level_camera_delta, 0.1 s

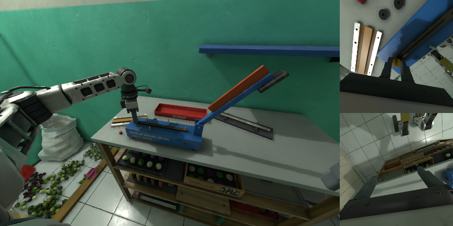R 338 208 74, 0 100 0, -93 0 38, 110. L -171 337 449, 0 100 0, 32 0 -95, 22. Base. Camera 428, 0 56 83, 100 0 0

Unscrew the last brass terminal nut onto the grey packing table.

R500500500 L501500500500501500512 B500500500
